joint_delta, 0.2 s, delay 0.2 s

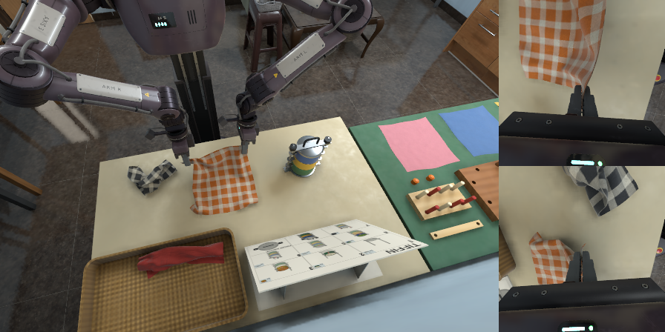R joints 86 19 -129 115 -55 -33 -88, 340 -76 95, 23 0 -97, -97 0 -23, 3. L joints 80 48 -126 122 -40 -36 59, 338 141 96, 22 -14 -97, -98 1 -22, 2. Torso joints 846. Base. Camera 838 35 844, -49 13 -86, 24 97 1

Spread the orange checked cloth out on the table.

R420496495506495402512497 L395530509510581412410498 B500500500
